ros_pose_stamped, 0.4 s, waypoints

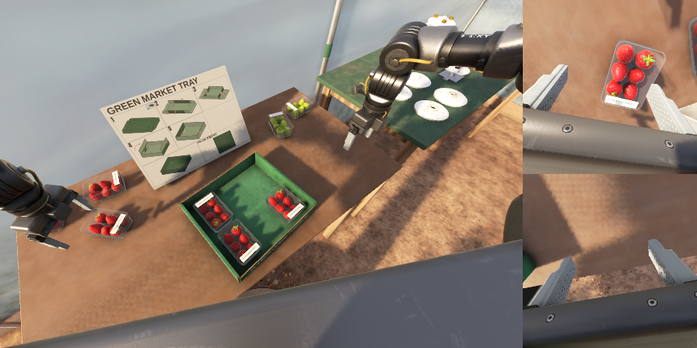R 551 -412 159, 0 0 -100, 42 -91 0, 91. L 426 443 114, 0 1 -100, 96 -29 0, 99. Base. Camera 126 -13 661, 56 -10 -82, -18 -98 0
right_pose: {position: {x: 0.5506, y: -0.4121, z: 0.1590}, orientation: {x: -0.976, y: -0.217, z: 0.002, w: 0.001}}
right_gripper: {position: 0.0909}
left_pose: {position: {x: 0.4257, y: 0.4426, z: 0.1142}, orientation: {x: -0.802, y: -0.597, z: -0.001, w: 0.003}}
left_gripper: {position: 0.0989}
base: {forward: 0.0000, left: 0.0000, turn_left: 0.000}

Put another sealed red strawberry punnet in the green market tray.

right_pose: {position: {x: 0.5474, y: -0.4114, z: 0.1623}, orientation: {x: -0.975, y: -0.224, z: 0.001, w: -0.001}}
left_pose: {position: {x: 0.4212, y: 0.4426, z: 0.1166}, orientation: {x: -0.804, y: -0.595, z: 0.002, w: 0.001}}
base: {forward: 0.0231, left: -0.0004, turn_left: -0.039}
